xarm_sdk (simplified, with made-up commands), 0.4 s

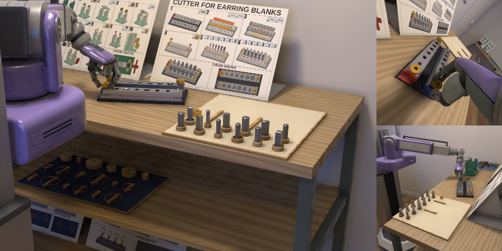R 624 180 52, 0 -3 -100, 35 -94 3, 28, tips 15 26 121, 23 69 123, 6 69 123, -7 29 66, -17 31 57. Base. Camera -864 -854 626, 83 42 -37, 45 -89 1
arm.set_servo_cartesian([624.5, 180.2, 52.2, 178.2, 0.6, 20.4])
arm.set_gripper_position(255)
arm.move_thumb(14.9, 25.7, 121.4)
arm.move_index(23.2, 68.6, 123.0)
arm.move_middle(6.2, 68.5, 122.9)
arm.move_ring(-7.5, 28.6, 65.5)
arm.move_little(-17.2, 30.8, 57.4)
base.move(0.0, 0.0, 0.0)

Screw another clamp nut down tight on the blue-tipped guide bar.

arm.set_servo_cartesian([623.8, 180.5, 52.7, 178.5, 0.1, 71.9])
arm.set_gripper_position(275)
arm.move_thumb(15.3, 24.5, 122.2)
arm.move_index(23.2, 69.6, 123.0)
arm.move_middle(6.3, 70.5, 122.9)
arm.move_ring(-8.8, 31.1, 76.5)
arm.move_little(-17.4, 30.7, 65.2)
base.move(0.1, 0.0, 0.0)
